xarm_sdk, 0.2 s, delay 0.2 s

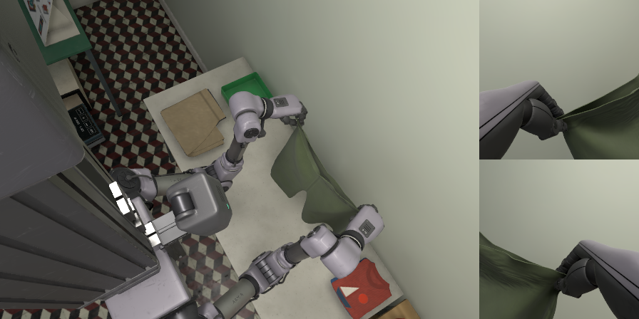R 624 -166 602, 45 24 -86, 85 16 49, 0, tips 10 43 124, 21 50 126, 5 54 127, -11 47 121, -28 48 109. L 625 168 601, 45 -25 -86, -86 16 -49, 0, tips 14 -38 125, 21 -51 126, 5 -51 127, -11 -47 122, -28 -48 109. Base. Camera 130 -190 1641, 23 30 -93, 87 -49 6
right.set_servo_cartesian([623.6, -165.9, 601.6, 150.0, -7.7, 104.9])
right.set_gripper_position(0)
right.move_thumb(10.3, 43.1, 123.5)
right.move_index(20.6, 50.0, 125.5)
right.move_middle(5.0, 53.9, 127.4)
right.move_ring(-10.8, 47.3, 121.2)
right.move_little(-28.3, 48.1, 109.0)
left.set_servo_cartesian([625.3, 168.5, 600.7, -150.0, -8.3, -105.2])
left.set_gripper_position(0)
left.move_thumb(14.5, -38.1, 124.9)
left.move_index(20.7, -51.2, 125.9)
left.move_middle(5.0, -50.6, 126.7)
left.move_ring(-10.7, -47.0, 121.7)
left.move_little(-28.4, -48.5, 109.4)
base.move(0.0, 0.0, 0.0)

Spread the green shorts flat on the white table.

right.set_servo_cartesian([623.7, -166.0, 602.1, 150.0, -7.7, 104.8])
right.set_gripper_position(3)
right.move_thumb(23.1, 87.8, 93.8)
right.move_index(18.8, 21.6, 110.0)
right.move_middle(5.0, 36.1, 117.3)
right.move_ring(-10.8, 47.4, 121.5)
right.move_little(-28.8, 48.7, 109.3)
left.set_servo_cartesian([625.4, 168.6, 601.2, -150.1, -8.1, -105.2])
left.move_thumb(22.8, -85.6, 94.7)
left.move_index(18.7, -21.6, 109.7)
left.move_middle(5.0, -34.2, 117.0)
left.move_ring(-11.3, -47.7, 121.7)
left.move_little(-28.4, -48.8, 109.3)
base.move(-9.4, 15.7, 0.0)
